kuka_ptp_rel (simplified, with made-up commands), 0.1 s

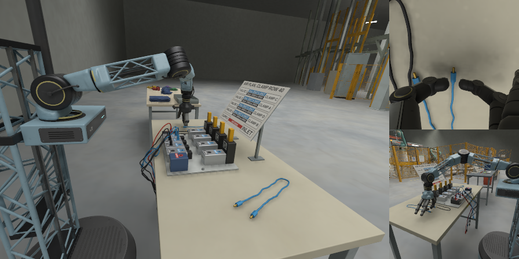R joints 0 72 65 85 -67 63 -15, 676 480 892, -1 9 -100, -1 100 9, 18, tips 0 -22 157, 30 125 157, 0 19 160, -30 124 157. Torso joints 551. Base. Camera 417 -839 1309, 24 92 -32, 97 -23 5

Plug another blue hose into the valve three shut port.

PTP_REL {A1 -0.07, A2 0.10, A3 -0.14, A4 -0.01, A5 -0.07, A6 -0.16, A7 0.05}
GRIP(18.2)
